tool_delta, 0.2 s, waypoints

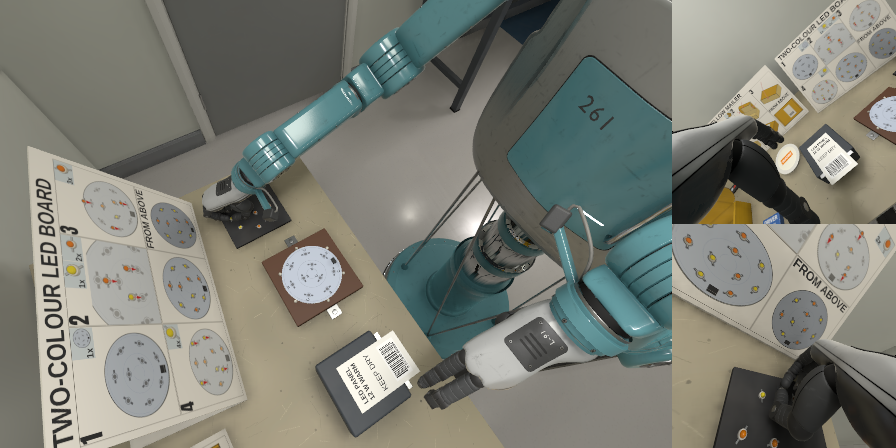R -196 679 348, 0 100 0, -100 0 -4, 0, tips 18 36 106, 19 55 107, 6 44 71. L 176 438 44, 0 100 0, 85 0 53, 96, tips 15 12 123, 21 -106 124, 4 -106 125. Base. Camera 1484, 4 89 45, 100 -4 0

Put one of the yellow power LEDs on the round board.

R507491487500500503501t500502499i500497498m500500498 L500500500 B500500500
